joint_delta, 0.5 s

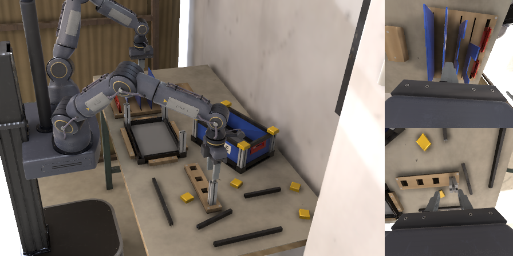R joints 30 38 -4 59 -15 73 -30, 500 -539 135, 0 0 -100, -1 -100 0, 45. L joints -10 20 -17 102 -17 57 -87, 440 277 147, 0 0 -100, -100 0 0, 0. Torso joints 503. Base. Camera 6 -1636 1086, 29 79 -54, 95 -32 4

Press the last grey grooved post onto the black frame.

R536574497510505410485500 L500500500500500500500501 B500500500
